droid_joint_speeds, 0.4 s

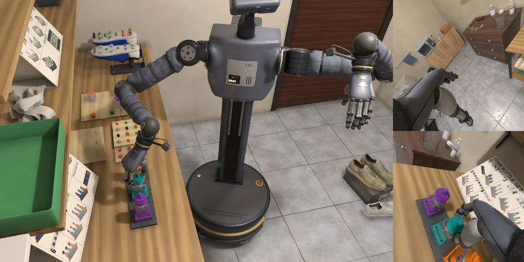R joints 28 58 -36 114 28 -85 70, 519 -362 123, 0 0 -100, 85 -53 0, 38, tips 15 19 124, 25 72 125, 7 72 125, -10 42 56, -22 42 51. L joints 113 79 -68 118 91 -98 39, 421 354 471, 0 0 -100, -100 0 0, 96, tips 15 12 123, 21 -106 124, 4 -106 125, -13 -107 122, -28 -104 102. Torso joints 741. Base. Camera 1352 -9 1184, -73 -10 -68, -15 99 1

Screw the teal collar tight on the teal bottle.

[-0.05, 0.12, 0.01, 0.00, 0.13, 0.29, -0.26, 0.56, -0.017, -0.112, 0.040, 0.009, 0.064, 0.018, 0.002, 0.054, 0.018, 0.000, 0.000, 0.000, 0.000, 0.000, 0.000, 0.00, -0.01, 0.00, 0.00, 0.00, 0.00, 0.00, 0.00, 0.000, 0.000, 0.000, 0.000, 0.000, 0.000, 0.000, 0.000, 0.000, 0.000, 0.000, 0.000, 0.000, 0.000, 0.000, 0.000, 0.000, 0.000, 0.000]
